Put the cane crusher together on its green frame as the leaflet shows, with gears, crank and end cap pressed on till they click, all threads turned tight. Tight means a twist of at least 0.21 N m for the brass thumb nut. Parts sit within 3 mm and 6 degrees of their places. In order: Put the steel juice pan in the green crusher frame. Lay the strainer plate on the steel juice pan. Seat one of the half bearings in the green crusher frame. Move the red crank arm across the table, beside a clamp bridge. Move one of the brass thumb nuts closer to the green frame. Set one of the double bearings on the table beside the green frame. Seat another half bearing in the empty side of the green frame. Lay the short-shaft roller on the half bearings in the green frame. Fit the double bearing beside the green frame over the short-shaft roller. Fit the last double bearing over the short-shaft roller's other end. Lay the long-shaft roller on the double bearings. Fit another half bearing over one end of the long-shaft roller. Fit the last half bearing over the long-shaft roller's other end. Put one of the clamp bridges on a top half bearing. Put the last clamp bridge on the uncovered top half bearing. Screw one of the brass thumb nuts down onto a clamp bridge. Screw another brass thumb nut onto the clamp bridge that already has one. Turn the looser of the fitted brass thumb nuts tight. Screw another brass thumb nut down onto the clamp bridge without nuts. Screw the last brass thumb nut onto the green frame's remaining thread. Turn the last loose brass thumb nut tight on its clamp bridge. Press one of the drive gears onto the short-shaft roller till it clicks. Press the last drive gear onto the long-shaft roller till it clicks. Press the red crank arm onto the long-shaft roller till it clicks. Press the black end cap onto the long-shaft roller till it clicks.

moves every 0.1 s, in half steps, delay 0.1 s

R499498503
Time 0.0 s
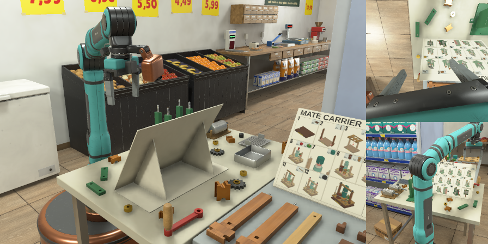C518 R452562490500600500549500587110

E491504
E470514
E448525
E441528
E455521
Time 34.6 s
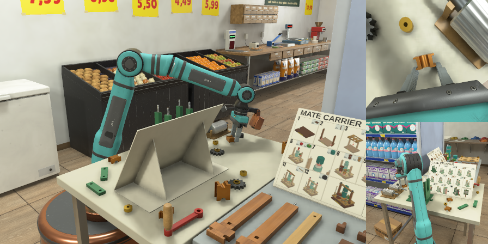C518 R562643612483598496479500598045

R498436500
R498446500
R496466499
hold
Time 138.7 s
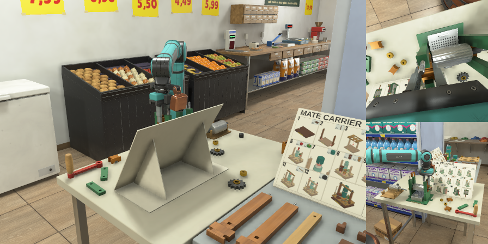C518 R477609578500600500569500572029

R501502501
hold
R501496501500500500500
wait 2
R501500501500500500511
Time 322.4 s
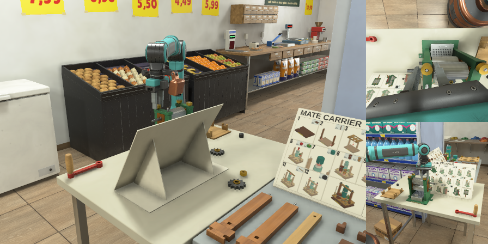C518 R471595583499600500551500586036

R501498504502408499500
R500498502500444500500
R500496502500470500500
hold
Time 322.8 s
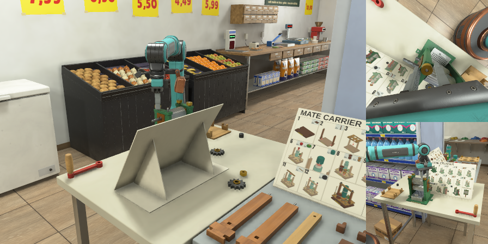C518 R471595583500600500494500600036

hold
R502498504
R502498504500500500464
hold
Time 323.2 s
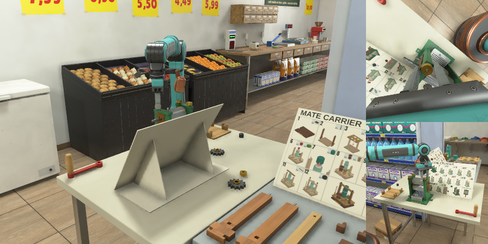C518 R471595583500600500490500600036

hold
hold
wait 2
R502496504500546500500
R502498504500592500500
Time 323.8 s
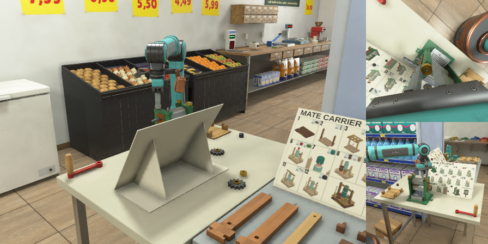C518 R471595583500600500490500600025

R502498504500632500500
R500498504498648500500
R501498504498654501500
R502498504498654501500
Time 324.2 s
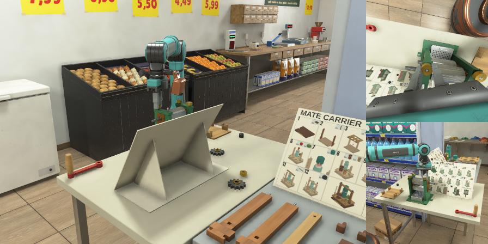C518 R471595583500600500544500590025

R501498504500654500500
R502498504498654499500
R501498503498656499500
R501498502498656499500
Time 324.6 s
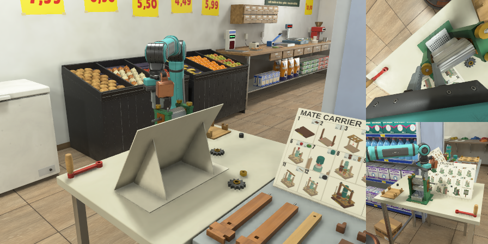C518 R471595583500600500596500529025

R502498504500656500500
R501498504500656500500
R501498504500654500500
R502498503498654501500
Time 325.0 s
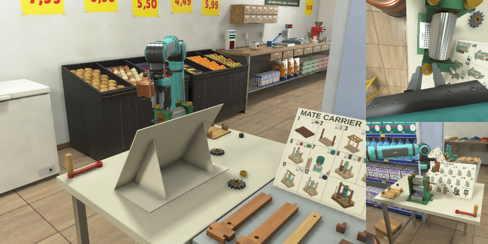C518 R471595583500600500585500448025

R501498504499654501500
R500498503500654500500
R501498503500654500500
R501498504500654500500
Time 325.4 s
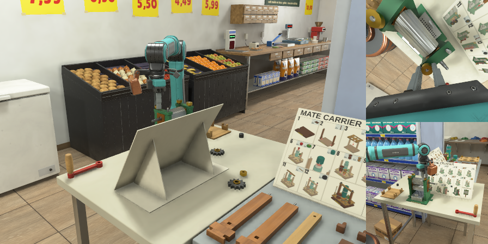C518 R471595583500600500519500402025

R500498504500654500500
R501498504500654500500
R502498504500654500500
R501498504500648500500
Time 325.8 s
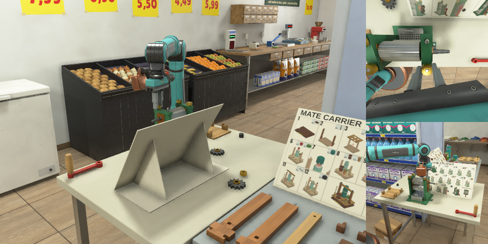C518 R471595583500600500441500419025

R502498504500624500500
R501496503500592500500
R501496503500556500500
R501496504500530500511
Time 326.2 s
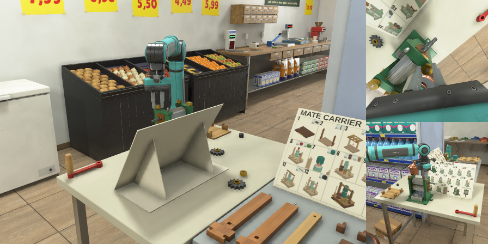C518 R471595583500600500403500477025

hold
hold
hold
hold
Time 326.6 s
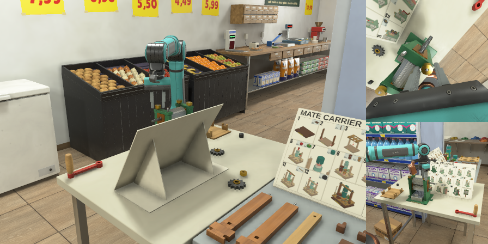C518 R471595584500600500400500490036

hold
R502498502500454500500
R502498502500408500500
R502498502500368500500
R501498502500354500500
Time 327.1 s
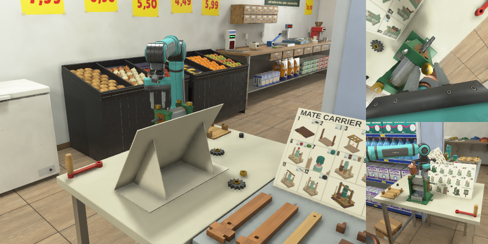C518 R471595584500600500404500473036

R501496503500348500500
R500496503500346500500
R500496503498346501500
R499498503498346501500
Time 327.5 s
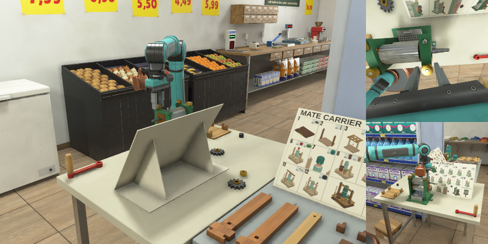C518 R471595583500600501452501412036

R501498504498346501500
R502498504500346500500
R502496502500346500500
R501496503500346500500
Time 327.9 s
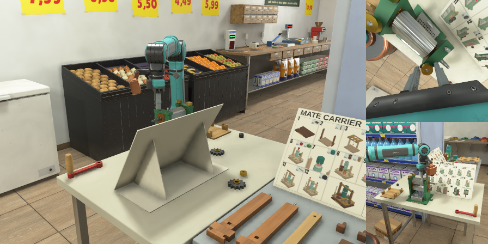C518 R471595584500600500532500405036

R501496503500346500500
R500496503500346500500
R500496503500346500500
R501498502500348500500
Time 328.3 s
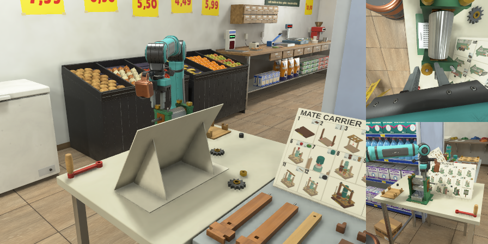C518 R471595583500600500592500460036

R501498504500348500500
R502498504500346500500
R501496504500346500500
R501496503500346500500
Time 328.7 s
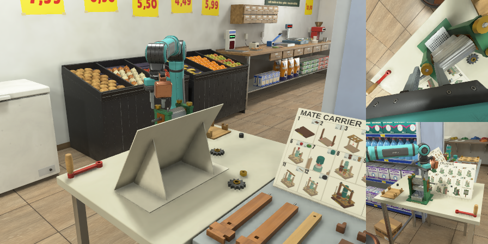C518 R471595584499600500592501540036

R500496503501346498500
R501498501501352499500
R501498502502376499500
R501498502500408500500
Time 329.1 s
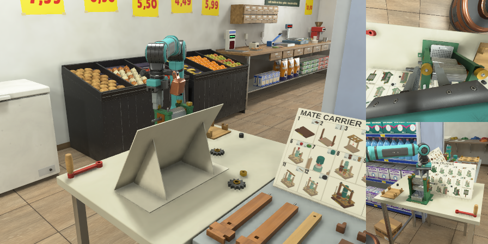C518 R471595584500600500533500594036

R500496502500444500500
R500496504500470500500
hold
hold
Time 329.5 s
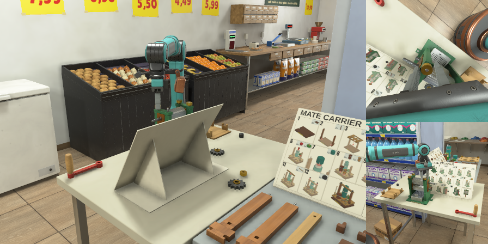C518 R471595583500600500492500600036

hold
R502498502500500500464
hold
hold
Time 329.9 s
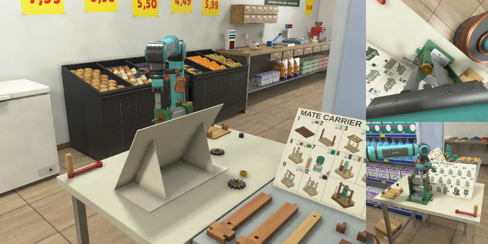C518 R471595583500600500490500600026

hold
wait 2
R502498504500546500500
R502498504500590500500
R502498504500628500500
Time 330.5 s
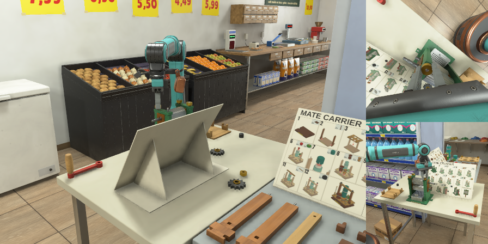C518 R471595583500600500494500600025

R500498504500644500500
R501498504500650500500
R502498504498650501500
R501498504498650501500
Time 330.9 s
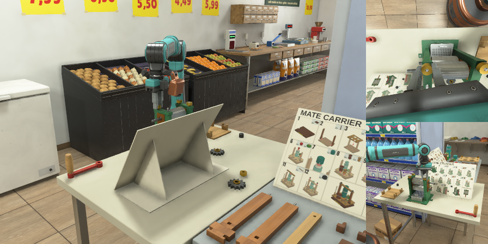C518 R471595583500600500560500580025

R502498504499652501500
R501498503500652500500
R501498503500652500500
R502498504500652500500
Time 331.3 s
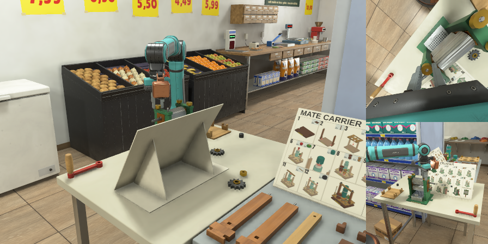C518 R471595583500600500599500512025

R500498504498650500500
R501498504498650501500
R502498504498650501500
R501498504500650500500
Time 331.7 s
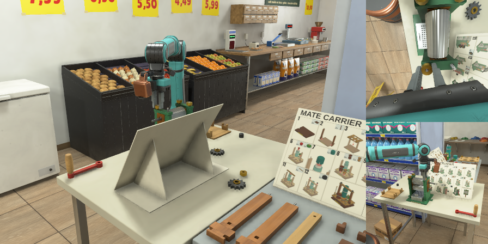C518 R471595583500600500577500436025

R502498504500650500500
R501498503500650500500
R501498504500650500500
R502498504500650500500
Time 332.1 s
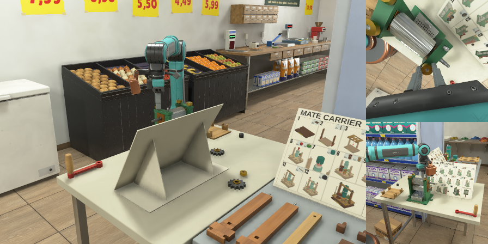C518 R471595583500600500507500400025

R501498504500652500500
R501498504500652500500
R502498503500646500500
R501498504500620500500
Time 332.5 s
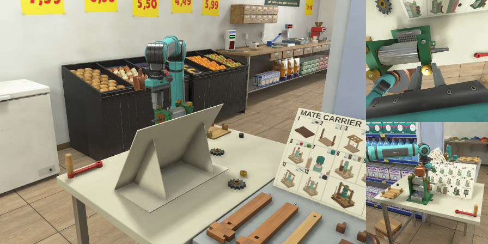C518 R471595583500600500440500420025

R500498503500590500500
R501498503500556500500
R501498503500530500511
hold
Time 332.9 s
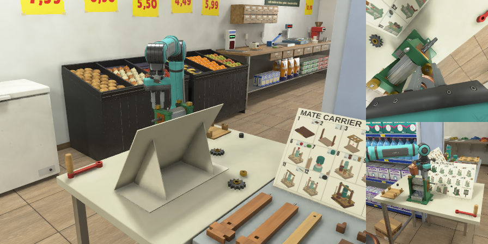C518 R471595583500600500403500474025

hold
hold
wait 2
R501480504
R503462505
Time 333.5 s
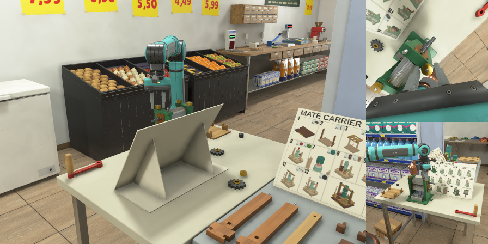C518 R471595583500600500402500480036

R511438506500488500500
R525426507500472502514
R556428514500452502500
R588436521499438502500
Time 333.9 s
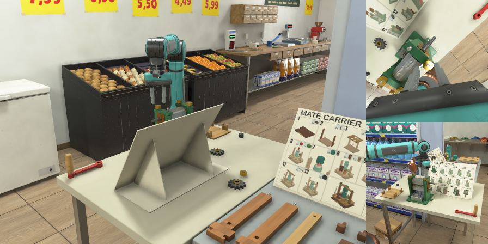C518 R472588584500600500403500475047

R617448528499424502500
R634454532499416502500
R645460532499412502500
R650462532500410503500
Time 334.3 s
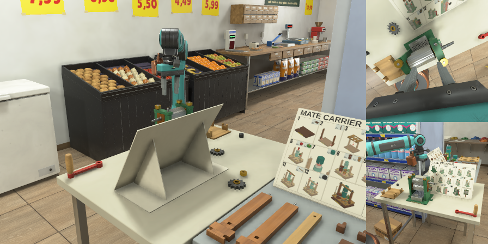C518 R488579587498600500419499442050

R652464524500410503500
R655466512500408503500
R655472496501410502500
R654476482501410502500
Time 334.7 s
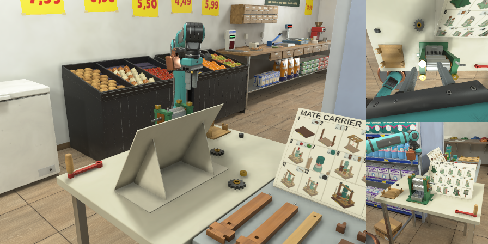C518 R511574590497600499456497410050

R650482463501410502500
R646488448500408502500
R640494433500408502500
R633500420502408502500
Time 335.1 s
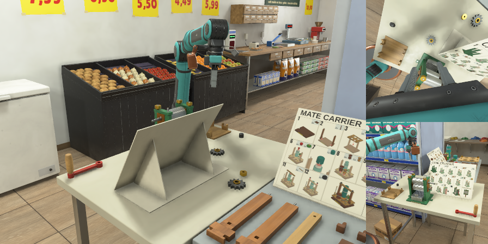C518 R534571586496600498503498400050

R624514409502410502500
R612528402501412502500
R592552398501426503500
R569572397499442502500
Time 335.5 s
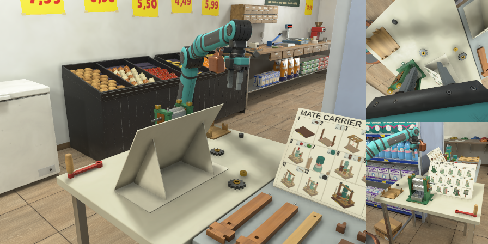C518 R554573572495600497550500414050

R542594399499466502500
R521610402
R501620407500494500500
R491624410
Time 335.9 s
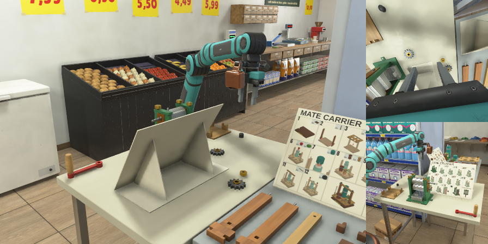C518 R563586556495600496570501429050

R485626414
R483628415499500499500
R479628416
R479628416
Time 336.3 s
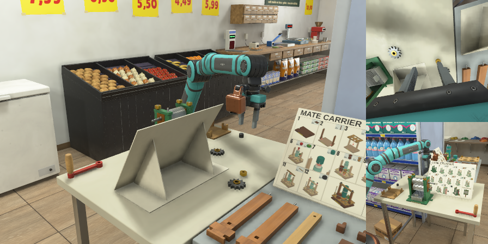C518 R562603544495600496571501430050

R479626419
R481620424
R482598436
R488572453
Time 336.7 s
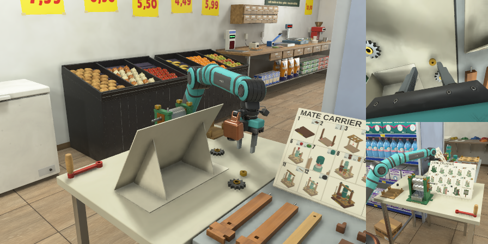C518 R558625529496600496571500430050

R493540473
hold
hold
hold
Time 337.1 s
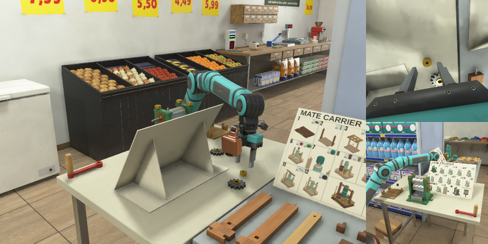C518 R557635523496600496571500430050

hold
R501510501
R499524501
R499540501
R499548501
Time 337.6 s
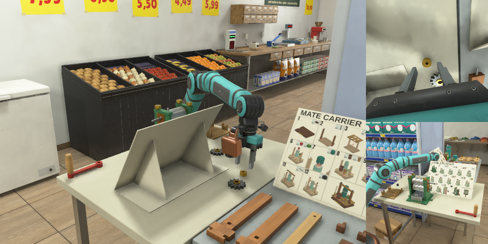C518 R557637523496600496571500430050

R500542503
R500532503
R500518503
hold
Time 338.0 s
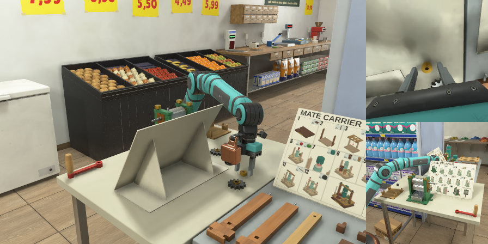C518 R556644523496600496571500430050

hold
R501498501500500500460
R501496501500500500460
R501496501500500500460
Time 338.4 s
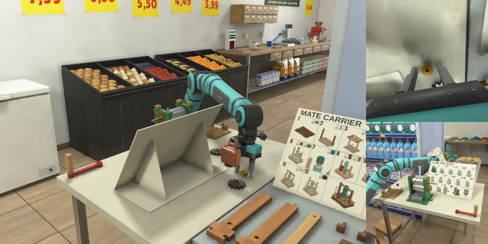C518 R556645523496600496571500430040

hold
R500494503
R500486503
R500476503
R500456503
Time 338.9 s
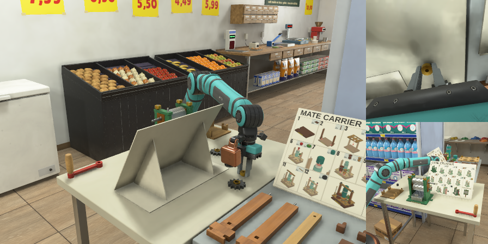C518 R556645523496600496571500430025

R500440503
R500438503
R500446503
hold
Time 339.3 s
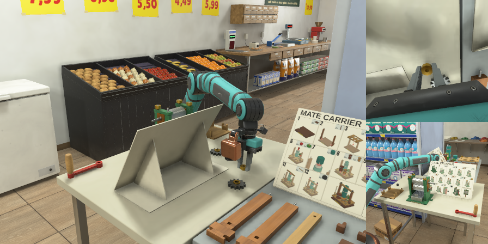C518 R556638523496600496571500430025

R501482501
hold
hold
hold
